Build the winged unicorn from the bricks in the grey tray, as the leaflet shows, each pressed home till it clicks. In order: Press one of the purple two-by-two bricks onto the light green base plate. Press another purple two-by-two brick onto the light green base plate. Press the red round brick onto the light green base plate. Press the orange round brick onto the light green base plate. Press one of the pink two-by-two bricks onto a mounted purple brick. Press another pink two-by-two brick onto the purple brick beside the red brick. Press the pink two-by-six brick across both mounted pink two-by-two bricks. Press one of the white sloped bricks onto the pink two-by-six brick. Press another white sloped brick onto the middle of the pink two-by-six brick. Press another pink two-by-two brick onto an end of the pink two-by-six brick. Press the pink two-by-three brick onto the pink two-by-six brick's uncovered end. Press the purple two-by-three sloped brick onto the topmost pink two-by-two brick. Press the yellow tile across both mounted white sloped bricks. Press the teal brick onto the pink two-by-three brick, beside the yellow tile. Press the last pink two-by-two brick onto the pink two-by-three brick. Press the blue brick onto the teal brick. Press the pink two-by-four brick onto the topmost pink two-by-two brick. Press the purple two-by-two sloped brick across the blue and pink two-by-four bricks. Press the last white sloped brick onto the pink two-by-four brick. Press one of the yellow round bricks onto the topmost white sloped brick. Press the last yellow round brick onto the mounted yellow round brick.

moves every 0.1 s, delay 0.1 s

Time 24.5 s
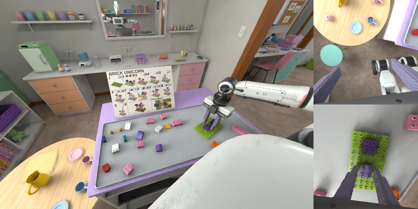C540 R570620351500600500558500418041e618540294 L398575245500600500577500564128e387497169 E463540

R469484490 L468503460500477500500
R456492486 L464504452500474500500
R453497484 L468506453499475500500
R454497485500499500500 L474507458499477501500
R459498487e490498516 L479506464499481501500e500579490
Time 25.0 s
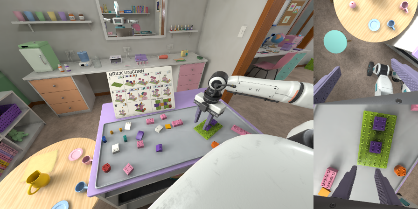C540 R551614345500600500558500418046e612538306 L382577223501600501543499590128e386531148 E463540

R471499490e487498519 L486505474498487500500e503546494
R481499494 L491504480498490501500e507514492
R486501495 L493502485498492501500e507502490
R486500495 L494503485499494500500e508501489
R485499494 L493503486499494501500e508501489
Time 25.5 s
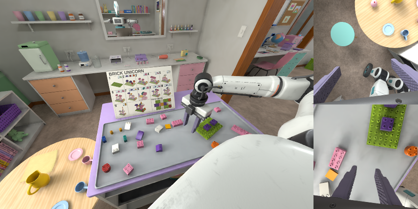C540 R538614340500600500558500419046e606537314 L376579211501600501523499597128e390544143 E463540

R485499495 L493503486499493501500e508502490
R486499496 L494502487500493500500e508502491
R486500495 L494503486500493500500e509503490
R473499490 L492509479499490500500e513508487
R454499483 L488518469499486500500e520516483
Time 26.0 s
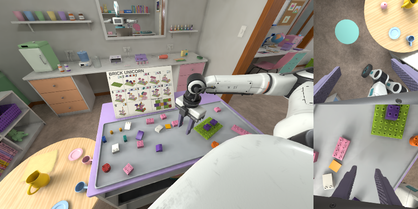C540 R530613338500600500558500419046e602536318 L373580204500600501511499599128e394545139 E463540

R441499477500499500500 L489520471500487500500
R438499475 L493517482500492500500
R439500475 L497510493
R440501475 L500504498500499500500
R440501473
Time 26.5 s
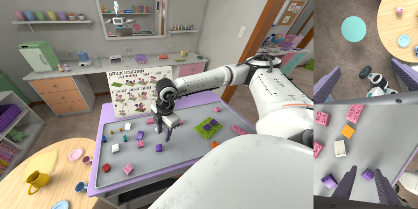C540 R497613324501600500559500419046e566533339 L368589192500600500494500600128e402552133 E463540

R440501473500499501500
R440502473
R440502472e433502496
R441503471e436500490
R442503472
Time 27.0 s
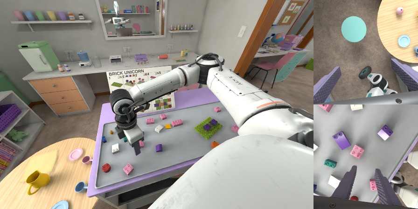C540 R465614309501600500559499419046e528533339 L368589192500600500493500600128e402552133 E463540

R447504474500499501500
R456504478
R469506485
R483508493
R493506498
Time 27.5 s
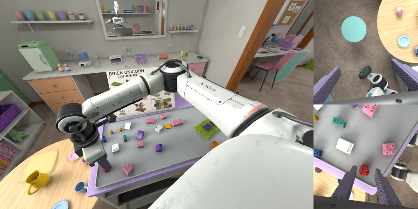C540 R443616298501600500560499420046e508536331 L368588193500600500493500600128e402552133 E463540

hold
hold
R500502501
R500507501
R500514500
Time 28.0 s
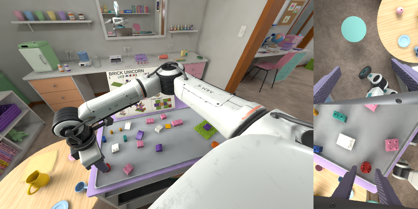C540 R441618297500600500560500420046e507537330 L368588192500600500493500600128e402552133 E463540

R500518499
R500519500
R500514500
R500509500
R500504500
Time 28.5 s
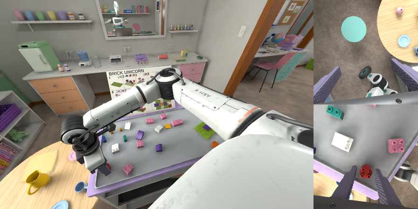C540 R441626297500600500560500420046e506542329 L368588192500600500493500600128e402552133 E463540

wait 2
R500500500500500500460
R500500500500500500460
R500500500500500500460
hold
R500500500500500500469
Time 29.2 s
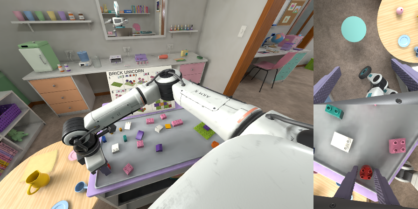C540 R441627297500600500560500420031e506542329 L368588192500600500493500600128e402552133 E463540

hold
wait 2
R501491501
R504481502
R514472506
R525469511
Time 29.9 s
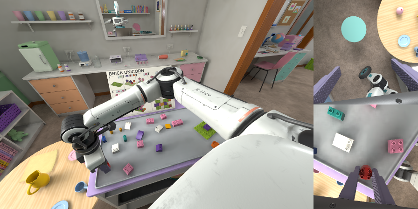C540 R441623297500600500560500420030e507540330 L368588192500600500493500600128e402552133 E463540

R538476518
R549487523
R555494526
R557497527500501499500e561494512
R558498527e565493507
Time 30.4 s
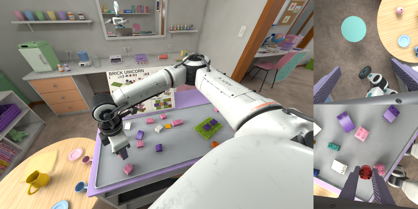C540 R466612309499600500560501420030e538532341 L368588192500600500493500600128e402552133 E463540

R559499527
R558499528
R558500527
R558500527
R559501527500501499500
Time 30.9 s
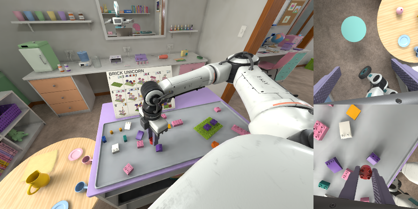C540 R498612324499600500559501420030e575533336 L368589192500600500493500600128e402552133 E463540

R558502527
R558502527
R558502528
R558503527
R557504527
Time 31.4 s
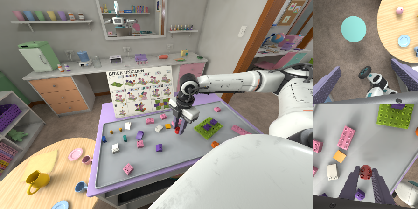C540 R526612337499600500559500419030e600536320 L368589192500600500493500600128e402552133 E463540

R555506526
R548513522
R538520517e510504483
R523519511501501499500e504504491
R511513506
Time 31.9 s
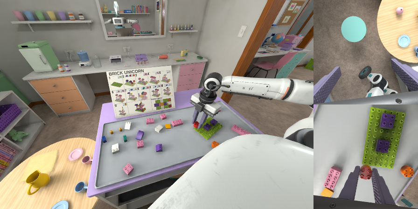C540 R555619350500600499558500419030e613538304 L368588192500600500493500600128e402552133 E463540

R504506503
hold
hold
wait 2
R499502499
R499505499
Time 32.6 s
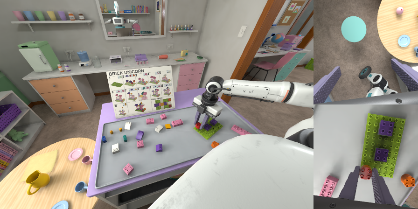C540 R557622351500600500558500418030e613539304 L368589192500600500493500600128e402552133 E463540

R500505499
R500504500
R500504500
R500505500
R501506500
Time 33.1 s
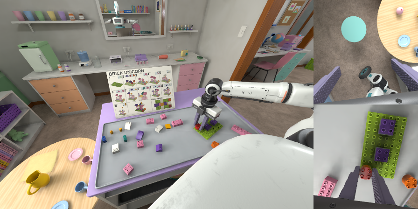C540 R557624351500600500558500418030e613539304 L368589192500600500493500600128e402552133 E463540

R501506500
R501508500 L500500501
R502509500
hold
hold
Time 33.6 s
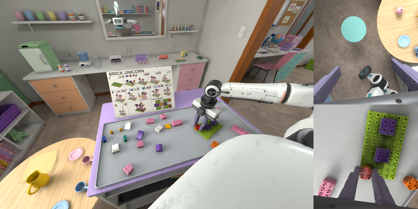C540 R557626351500600500558500418030e613538305 L368589193500600501493499600128e402552133 E463540

L500499501
hold
hold
R501504500
R500501500500499500510
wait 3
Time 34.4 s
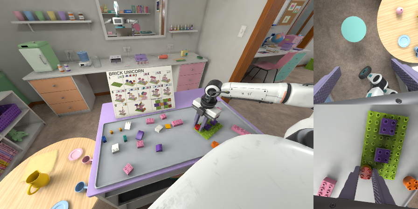C540 R557626351500600500558500419038e613538305 L368588193500600500493500600128e402552133 E463540

hold
hold
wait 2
R500492500
R500484500500500500505
R502478496
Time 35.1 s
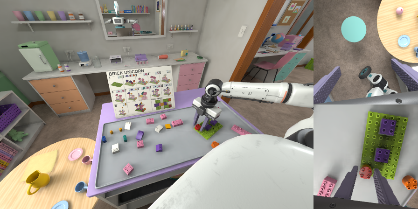C540 R557624351500600500559500419040e613538304 L368588193500600500493500600128e402552133 E463540

R505477491499498500500
R510484481499494500500e511504479
R516494471500490500500e515506468
R521499461500488500500e517507457
R523500457500487499500
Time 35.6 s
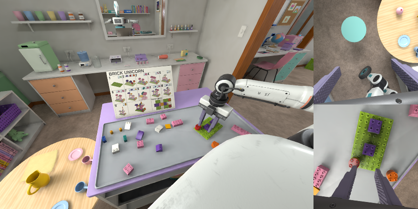C540 R562616341499600500567501426045e618540294 L368589193500600500493500600128e402552133 E463540

R521502461499488499500
R517503469499490500500
R511505480499494500500
R505505490500497500500e501501488
R501504497e500504496
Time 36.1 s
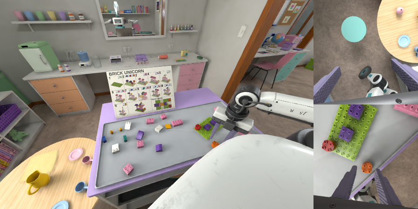C540 R571617324500600500579500439045e624540271 L368589193500600500493500600128e402552133 E463540

hold
hold
hold
R500506500
R501513500
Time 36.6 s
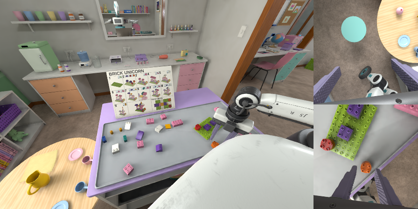C540 R571618324500600500579500439045e624541271 L368589193500600500493500600128e402552133 E463540

R501518500
R500518500
R500513500
R500508500
R500504500
